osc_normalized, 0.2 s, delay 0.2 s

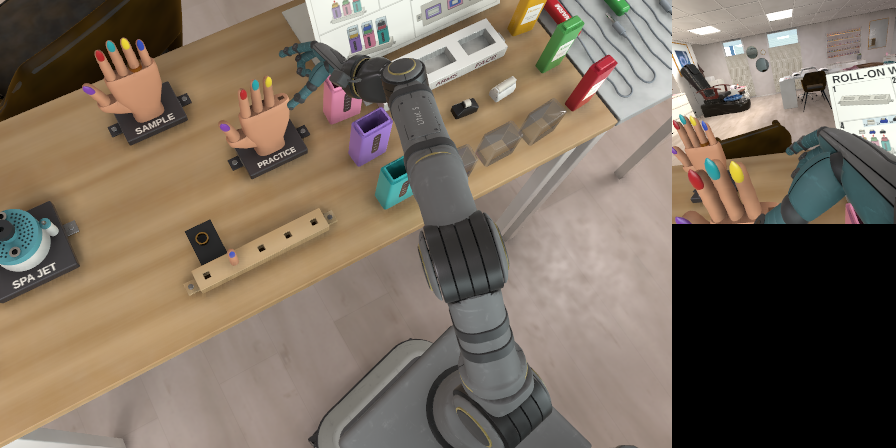R 634 -130 197, 45 67 -59, 83 -56 -1, 60, tips 13 -10 103, 13 88 104, 5 36 66. Base. Camera 177 239 1061, 24 -27 -93, -69 -73 3

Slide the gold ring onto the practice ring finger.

[-0.092, 0.070, -0.006, 0.000, 0.000, 0.000, -0.26, 0.000, 0.062, 0.004, -0.006, -0.054, 0.010, 0.000, 0.000, 0.000, 0.000, 0.000, 0.000]
